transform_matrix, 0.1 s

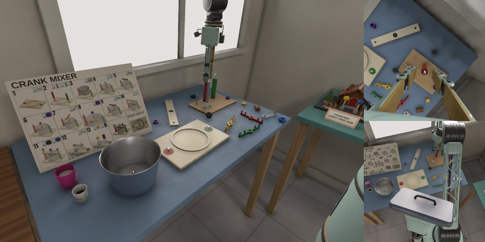R 873 45 159, 0 0 -100, 75 -66 0, 57. Base. Camera -10 607 488, 78 -37 -51, -41 -91 3
matrix: 0.665 0.747 -0.001 0.873 0.747 -0.665 0.001 0.045 0.000 -0.002 -1.000 0.159; gripper: 0.057
base: 0.000 0.000 0.000

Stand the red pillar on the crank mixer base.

matrix: 0.664 0.747 -0.001 0.873 0.747 -0.664 0.001 0.045 0.000 -0.001 -1.000 0.137
